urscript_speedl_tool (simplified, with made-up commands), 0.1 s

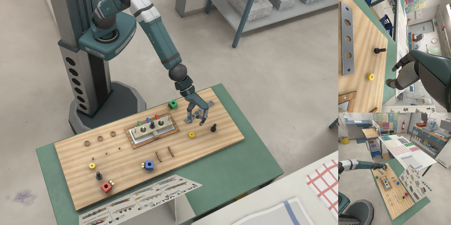R 215 1144 690, -8 83 -55, 97 -6 -23, 17, tips 15 24 124, 15 69 126, 7 44 74. Base. Camera 1264, 7 84 54, 100 -8 0

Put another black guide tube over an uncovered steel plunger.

speedl(in_tool([0.092, 0.205, -0.025, -0.11, 0.06, -0.27]), a=5)
rq_move(210)
set_thumb([0.000, 0.000, 0.000])
set_index([0.000, 0.000, 0.000])
set_middle([0.000, 0.000, 0.000])
set_base([0.000, 0.000, 0.00])
